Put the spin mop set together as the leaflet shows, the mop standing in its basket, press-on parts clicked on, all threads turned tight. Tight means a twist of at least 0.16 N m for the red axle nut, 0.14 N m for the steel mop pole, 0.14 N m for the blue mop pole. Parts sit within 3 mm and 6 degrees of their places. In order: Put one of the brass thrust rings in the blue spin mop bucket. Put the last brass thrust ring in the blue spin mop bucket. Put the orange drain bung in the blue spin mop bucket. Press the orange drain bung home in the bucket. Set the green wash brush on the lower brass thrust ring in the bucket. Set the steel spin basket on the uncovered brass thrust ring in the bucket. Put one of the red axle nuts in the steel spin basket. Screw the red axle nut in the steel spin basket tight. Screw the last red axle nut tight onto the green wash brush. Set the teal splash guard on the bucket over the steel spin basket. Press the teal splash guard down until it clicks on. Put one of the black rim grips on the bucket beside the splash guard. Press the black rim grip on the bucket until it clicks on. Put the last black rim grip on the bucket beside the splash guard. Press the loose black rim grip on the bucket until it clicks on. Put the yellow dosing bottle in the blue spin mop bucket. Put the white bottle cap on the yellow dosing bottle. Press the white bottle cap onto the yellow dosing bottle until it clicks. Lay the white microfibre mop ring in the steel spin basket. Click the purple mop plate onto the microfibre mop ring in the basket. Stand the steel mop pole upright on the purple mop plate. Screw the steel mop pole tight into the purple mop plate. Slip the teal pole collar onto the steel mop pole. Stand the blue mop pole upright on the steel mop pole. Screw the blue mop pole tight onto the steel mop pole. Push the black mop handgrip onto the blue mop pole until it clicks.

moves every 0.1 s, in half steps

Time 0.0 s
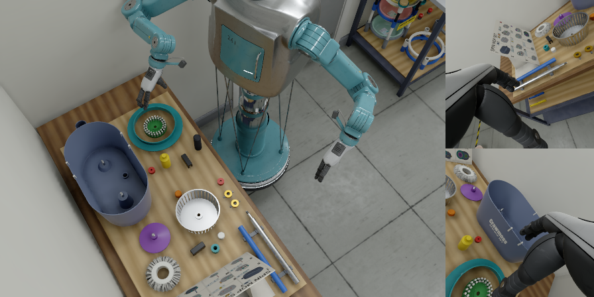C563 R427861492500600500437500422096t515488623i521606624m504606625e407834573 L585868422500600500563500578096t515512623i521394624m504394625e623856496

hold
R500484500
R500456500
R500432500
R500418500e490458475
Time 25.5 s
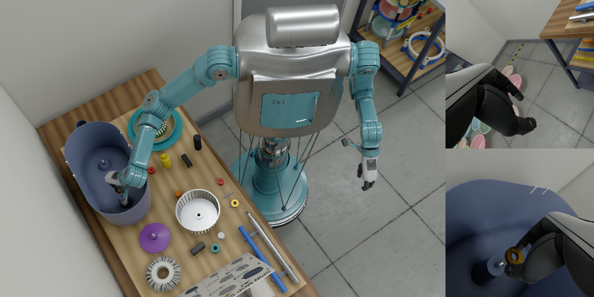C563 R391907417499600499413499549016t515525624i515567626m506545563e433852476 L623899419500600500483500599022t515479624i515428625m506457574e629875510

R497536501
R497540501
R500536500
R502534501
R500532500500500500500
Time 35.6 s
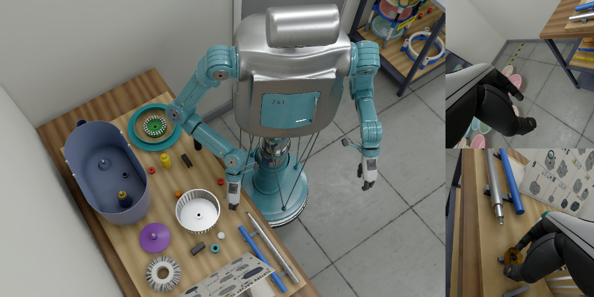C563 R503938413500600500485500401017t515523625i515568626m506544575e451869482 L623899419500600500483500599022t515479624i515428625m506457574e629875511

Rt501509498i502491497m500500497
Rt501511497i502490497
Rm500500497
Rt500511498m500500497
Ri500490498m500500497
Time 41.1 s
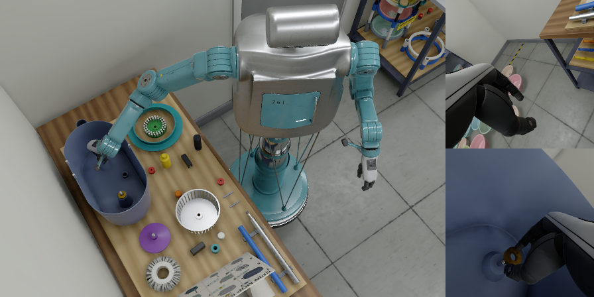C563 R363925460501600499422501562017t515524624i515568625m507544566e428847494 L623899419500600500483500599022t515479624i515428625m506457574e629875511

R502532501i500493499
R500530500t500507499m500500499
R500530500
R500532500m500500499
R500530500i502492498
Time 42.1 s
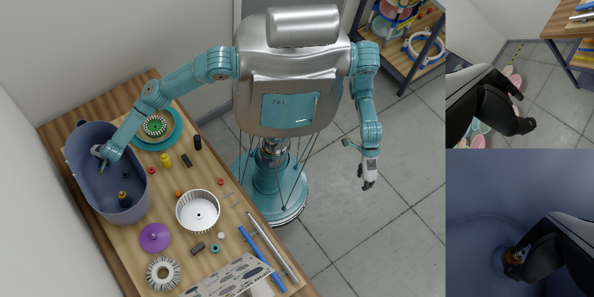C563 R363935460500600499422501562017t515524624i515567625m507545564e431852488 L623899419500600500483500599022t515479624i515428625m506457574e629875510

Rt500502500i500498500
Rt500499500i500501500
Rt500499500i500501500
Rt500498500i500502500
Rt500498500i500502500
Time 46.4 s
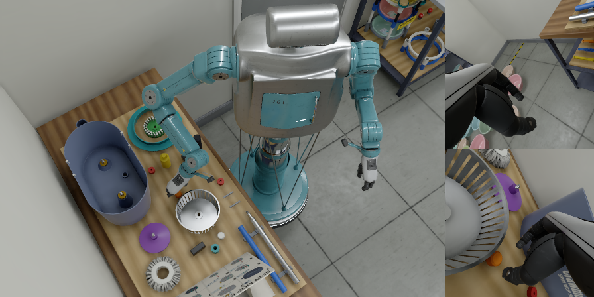C563 R444924423486596523424505435026t515518625i515575626m507544574e432852487 L623899419500600500483500599022t515479624i515428625m506457574e629875511

hold
hold
hold
R500520500
R501540503
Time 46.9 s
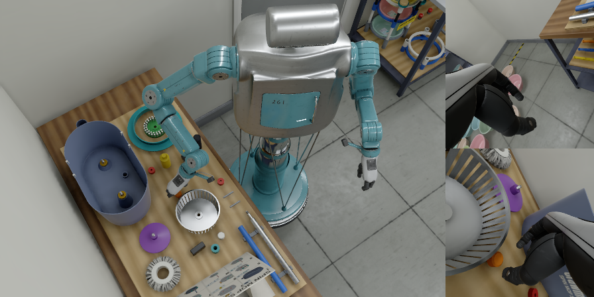C563 R444926423486596523425505434026t515518625i515575626m507544574e432853487 L623899419500600500483500599022t515479624i515428625m506457574e629875511

R502544501
R500538500498502499500t500502500i500498500
R500534500t501504499i501494499
R502532501t500502500i500498500
R500518500
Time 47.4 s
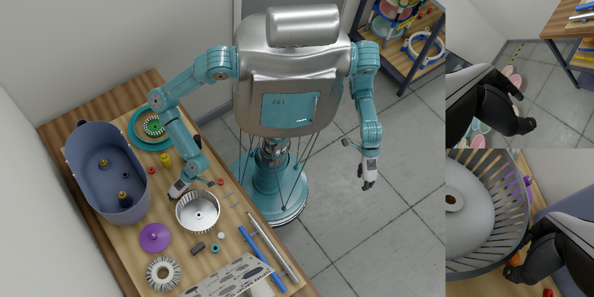C563 R444936423487597523424505435021t515521624i515572625m507544574e437857487 L623899419500600500483500599022t515479624i515428625m506457574e629875511

R500506500
hold
hold
Rt500505500i500494500
hold
Rt500505500i500493500
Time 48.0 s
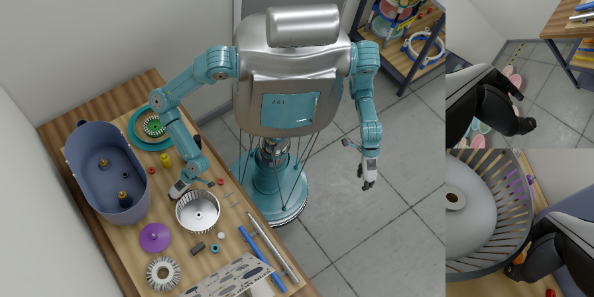C563 R445937423487597522424505435017t515524625i515568626m507544574e437858487 L623899419500600500483500599022t515479624i515428625m506457574e629875511

Rt500505500i500493500
Rt500505500i500493500
Rt500501499i500497499
Rt500506498i501493497
Rt501511497i502489496m500500497
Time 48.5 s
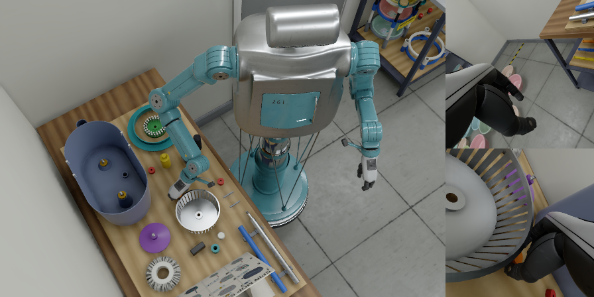C563 R444937423487597522424505435013t515526624i515564625m507544574e437858487 L623899419500600500483500599022t515479624i515428625m506457574e629875511

Rt501514496i502487496
Rm500500497
Rt501513497m500500497
Rm500500497
Rm500500497
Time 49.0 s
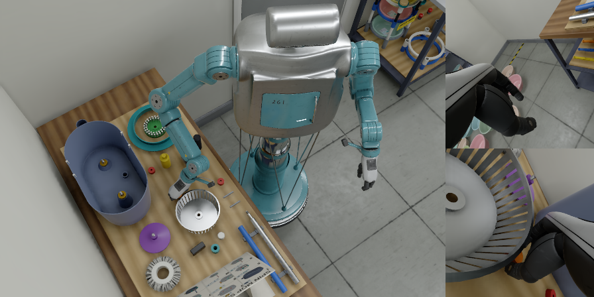C563 R444937423487597522424505435012t515527624i515564625m507544568e437858487 L623899419500600500483500599022t515479624i515428625m506457574e629875511

hold
Rm500500497
R500486500
R499464502
R495442508501504498500m500500497e470468502
R489430517501510498500e464460505
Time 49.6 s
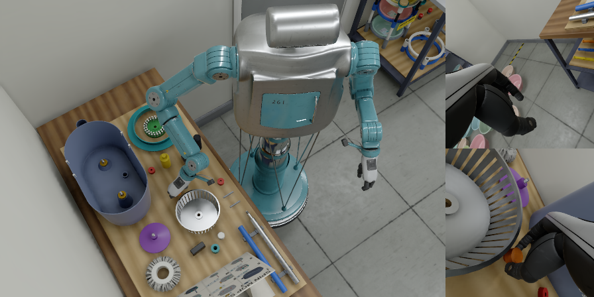C563 R444930424488597523424505436012t515527624i515564625m507544565e434854488 L623899419500600500483500599022t515479624i515428625m506457574e629875511

R483418527500516500500e460452510
R476406537500520500500
R472398544502524501500
R471396546502526501500
R463400540502530501500
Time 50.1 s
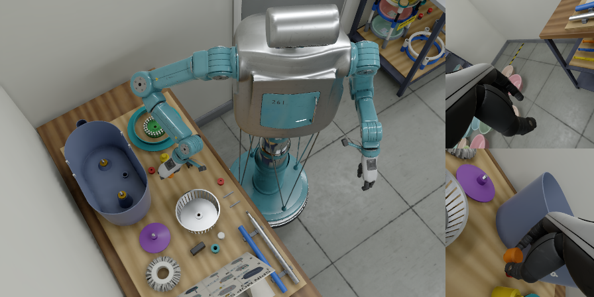C563 R438904433492597524413505451012t515527624i515564625m507544563e422837491 L623899419500600500483500599022t515479624i515428625m506457574e629875510

R449406532502534501500
R432416518502540501500
R411432503501548498500
R397454491501554498500e498492499
R391478485502556501500e488472474
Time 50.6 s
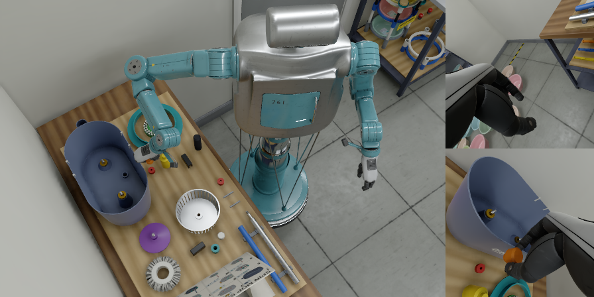C563 R419885437503597526401506488012t515527624i515564625m507544563e419827496 L623899419500600500483500599022t515479624i515428625m506457574e629875510

R395504490501558503500e489472462
R405534504501558503500
R418560521501554503500
R433582535499550502500
R445594541499546502500
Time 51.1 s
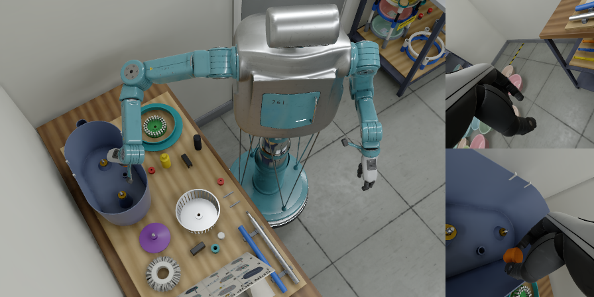C563 R395895439515596522408506539012t515527624i515564625m507544563e418825489 L623899419500600500483500599022t515479624i515428625m506457574e629875511

R454596539499542502500
R464590531499532502500
R476582523499522502500
R487574513501514503500
R493568507
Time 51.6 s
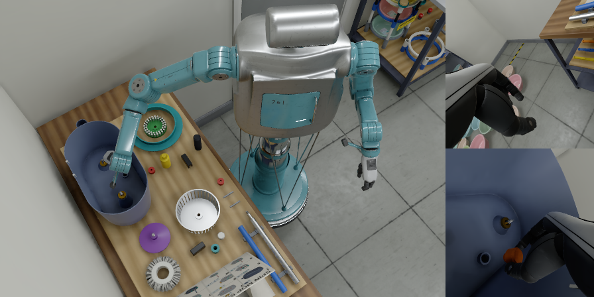C563 R387918447520596517422505563012t515527624i515564625m507544563e423839484 L623899419500600500483500599022t515479624i515428625m506457574e629875511

R496552502500502500500
R500526500
R500506500
hold
hold
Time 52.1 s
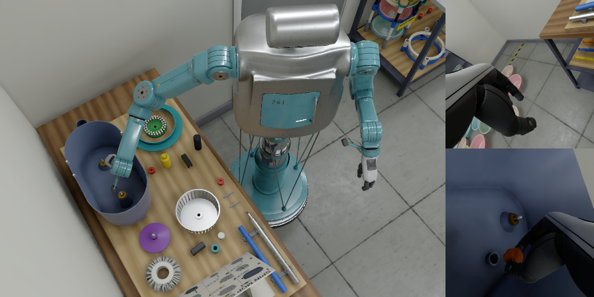C563 R387925447520596517423505563012t515527624i515564625m507544563e426844481 L623899419500600500483500599022t515479624i515428625m506457574e629875510

hold
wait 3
R499516497499500502500
R500534496
R502538497499500502500
R500532500
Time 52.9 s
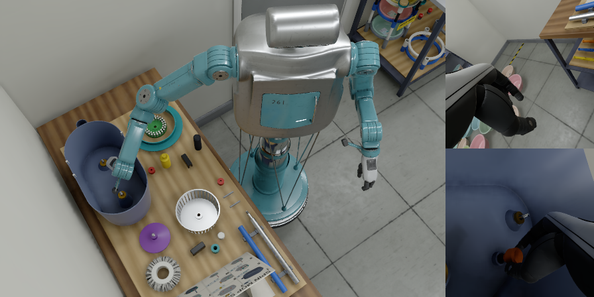C563 R387930446520597516423505563012t515527624i515564625m507544563e428847479 L623899419500600500483500599022t515479624i515428625m506457574e629875511

R500530500
R500528500
R500518500
hold
hold
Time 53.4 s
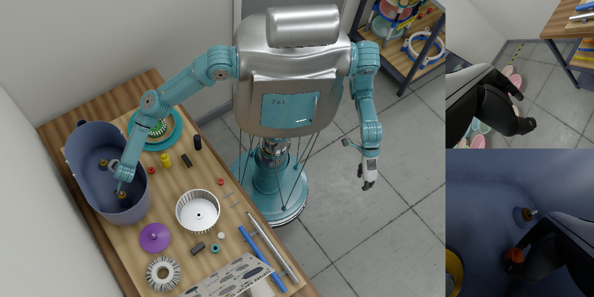C563 R387936446519597516423505563012t515527624i515564625m507544563e431850476 L623899419500600500483500599022t515479624i515428625m506457574e629875510

Rt502510498i502491498m500501500
Rt500503499i500497499
Rt500499500i500501500m500499500
Rt500499500i500501500m500499500
Rt500498500i500502500
Rt500498500i500502500
Rt500496500i500504500
Ri500504500m500500502
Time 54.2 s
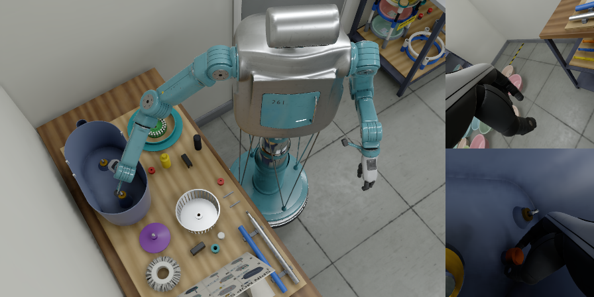C563 R387936446519597516423505563018t514523624i515569625m507544563e431850476 L623899419500600500483500599022t515479624i515428625m506457574e629875510

Rt501499500i500504500m500500506
Rt501500500m499500508
Rm499499507
Rm499500505
R500496500m500500502
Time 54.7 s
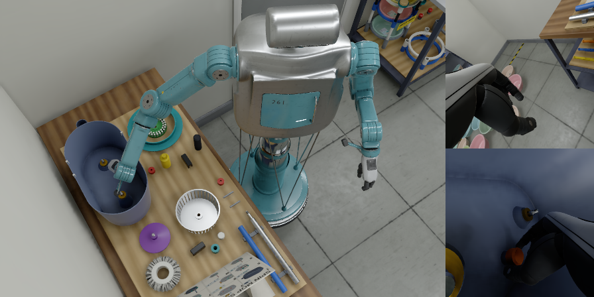C563 R387936446519597516423505563020t515522624i515572625m506543572e431850476 L623899419500600500483500599022t515479624i515428625m506457574e629875510

R500486500m500500502
R500476500m500501502
R501470498
R500472500
R501482498
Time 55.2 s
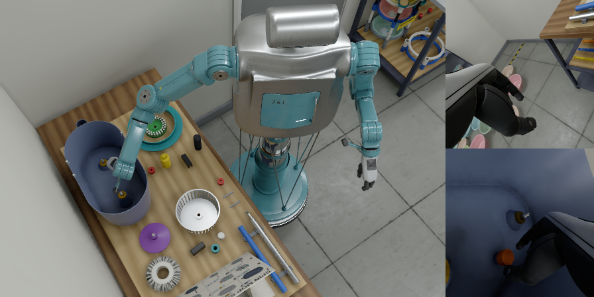C563 R387930446519597516423505563021t515522624i515572625m506544574e428847479 L623899419500600500483500599022t515479624i515428625m506457574e629875510

hold
hold
Rt500502500i500497500
Rt500504500i500495500
hold
Rt500503500i500495500
